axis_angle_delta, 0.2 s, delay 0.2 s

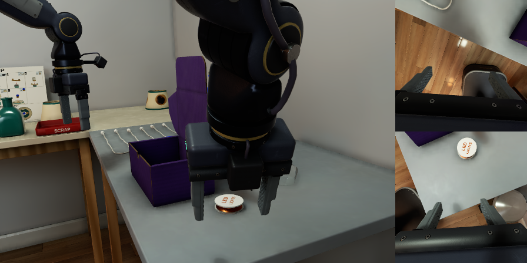R 517 -232 79, 24 33 -91, 81 -58 0, 74. L 520 299 125, 0 0 -100, 0 -100 0, 110. Base. Camera 244 -490 266, 63 74 -22, 75 -66 -4

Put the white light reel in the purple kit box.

right position: 0.1 0.0 0.0; rotation: -0.75 0.66 -0.02 0.1
left position: 0.1 0.0 -0.1; rotation: 1.00 -0.04 -0.06 0.1
base: 3.3 5.3 -3.3
